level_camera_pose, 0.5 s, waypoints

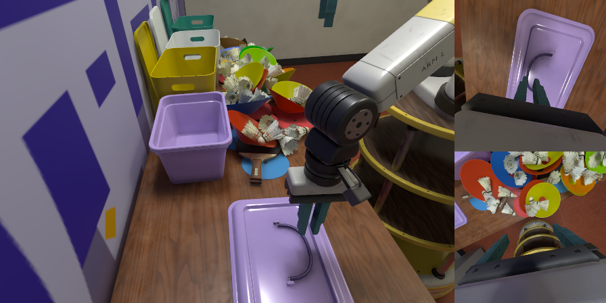R 297 183 912, 0 100 0, 14 0 99, 110. L 144 454 341, -3 100 0, -100 -3 -5, 15. Camera 542, -3 60 80, 100 4 0
R574546478500600500514500599110 L536614335497600500400497495015

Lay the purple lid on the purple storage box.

L537627333500600500400500496015
